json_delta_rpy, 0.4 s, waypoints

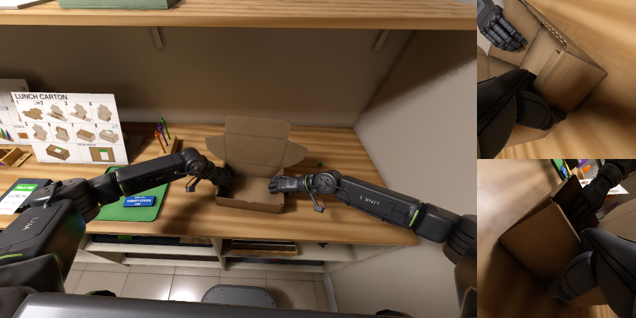R 473 -135 27, 27 11 -96, 10 99 14, 31, tips 13 22 104, 18 65 105, 3 65 105, -11 65 102, -23 63 91. L 494 97 26, 28 15 -95, 4 99 17, 3, tips 12 -38 103, 18 -53 103, 4 -54 103, -11 -54 101, -23 -55 91. Base. Head 3 50. Camera 127 5 631, 64 3 -77, 5 -100 0

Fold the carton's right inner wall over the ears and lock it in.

{"right": {"position": {"x": 0.9, "y": 1.1, "z": -13.1}, "rotation": {"roll": 0.2, "pitch": 0.0, "yaw": 0.0}, "grip": 0.47, "thumb": {"thumb_x": 0.0, "thumb_y": -7.4, "thumb_z": 0.8}, "index": {"index_x": 0.0, "index_y": -0.7, "index_z": -0.1}, "middle": {"middle_x": 0.0, "middle_y": -1.2, "middle_z": 0.0}, "ring": {"ring_x": 0.0, "ring_y": 1.0, "ring_z": -0.1}, "little": {"little_x": 0.0, "little_y": 3.1, "little_z": 0.0}}, "left": {"position": {"x": -0.1, "y": 0.2, "z": -8.5}, "rotation": {"roll": 0.5, "pitch": 0.4, "yaw": 0.1}, "grip": 0.00, "thumb": {"thumb_x": 7.4, "thumb_y": -37.4, "thumb_z": -28.9}, "index": {"index_x": -0.5, "index_y": 16.3, "index_z": -6.1}, "middle": {"middle_x": 0.0, "middle_y": 6.5, "middle_z": -1.9}, "ring": {"ring_x": 0.3, "ring_y": 3.6, "ring_z": -0.8}, "little": {"little_x": -0.4, "little_y": -0.4, "little_z": -0.1}}, "base": {"forward": -0.1, "left": 0.1, "turn_left": 0.0}}
